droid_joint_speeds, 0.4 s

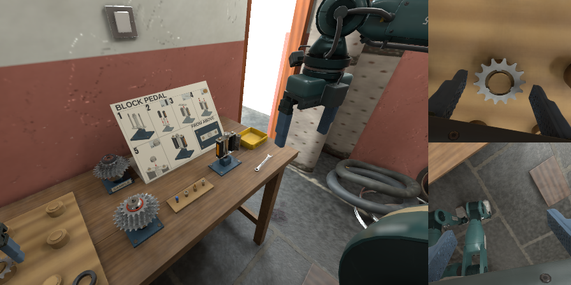R joints -6 116 27 117 -58 95 -144, 335 -344 304, 0 0 -100, 0 -100 0, 110. L joints 97 57 -114 95 -88 72 44, 476 330 52, 0 0 -100, 15 -99 0, 76. Torso joints 362. Base. Camera 110 -37 508, 75 -34 -56, -41 -91 0

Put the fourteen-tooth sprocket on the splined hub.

[0.00, 0.00, 0.00, 0.00, 0.00, 0.00, 0.00, 0.00, -0.03, -0.01, -0.01, -0.01, -0.02, -0.03, 0.00, 0.31, 0.000, 0.000, 0.000, 0.000]
